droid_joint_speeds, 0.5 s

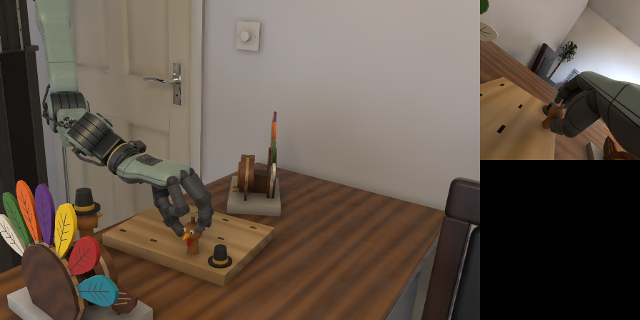R joints 49 26 76 43 -51 -46, 660 -442 86, 46 -8 -88, 86 -22 47, 38, tips 20 26 149, 31 84 150, 8 84 150, -14 48 79. Torso joints 635. Camera 925 -1183 477, -22 92 -32, 97 24 4

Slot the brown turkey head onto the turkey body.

[0.00, 0.00, -0.04, 0.02, 0.03, -0.03, 0.85, 0.000, 0.015, -0.004, -0.002, -0.009, -0.002, -0.001, -0.009, -0.003, 0.000, 0.000, -0.002, 0.000]
